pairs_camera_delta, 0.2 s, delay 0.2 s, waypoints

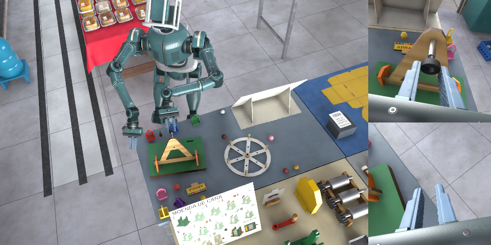R -301 147 1829, -2 97 23, -99 -6 16, 18. L -71 41 1722, 15 98 -16, -99 15 0, 27. Base. Camera 1631, -9 -60 -79

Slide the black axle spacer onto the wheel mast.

R: position x=-1 y=-1 z=+0 rotation rx=-0.3 ry=+0.5 rz=-0.4 | L: position x=+2 y=+8 z=-6 rotation rx=-0.5 ry=+0.1 rz=+0.1 grip=-26 | base forward=+0 left=+0 turn_left=+0.0
